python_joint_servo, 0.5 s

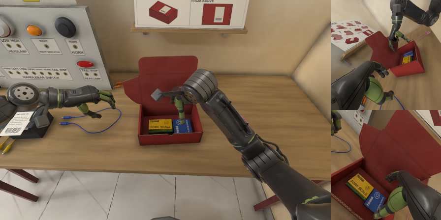R joints 42 18 -35 117 21 -107 38, 485 -97 118, 0 -1 -100, 100 10 0, 93, tips 15 -7 124, 24 100 126, 6 100 125, -10 40 66, -21 39 59. L joints 67 62 -73 99 122 -39 -51, 506 172 126, 16 -37 -92, -39 83 -40, 47, tips 15 -16 124, 24 -78 125, 6 -78 125, -10 -40 66, -21 -39 59. Torso joints 399. Base. Camera 102 -7 547, 67 -7 -74, -11 -99 0
right.servo_j([0.733, 0.313, -0.616, 2.038, 0.368, -1.873, 0.660])
right.gripper.move(0.093)
right.move_thumb(0.015, -0.007, 0.124)
right.move_index(0.024, 0.100, 0.126)
right.move_middle(0.006, 0.100, 0.125)
right.move_ring(-0.010, 0.040, 0.066)
right.move_little(-0.021, 0.039, 0.059)
left.servo_j([1.175, 1.077, -1.281, 1.721, 2.132, -0.688, -0.892])
left.gripper.move(0.047)
left.move_thumb(0.015, -0.016, 0.124)
left.move_index(0.024, -0.078, 0.125)
left.move_middle(0.006, -0.078, 0.125)
left.move_ring(-0.010, -0.040, 0.066)
left.move_little(-0.021, -0.039, 0.059)
torso.move(0.399)
base.move(0.000, 0.000, 0.000)

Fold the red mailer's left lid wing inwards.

right.servo_j([0.596, 0.347, -0.665, 1.992, 0.284, -1.692, 0.665])
right.move_middle(0.006, 0.101, 0.125)
right.move_ring(-0.011, 0.040, 0.066)
right.move_little(-0.022, 0.039, 0.059)
left.servo_j([1.155, 0.795, -1.157, 1.234, 2.305, -1.036, -1.273])
left.move_ring(-0.010, -0.041, 0.066)
left.move_little(-0.021, -0.039, 0.060)
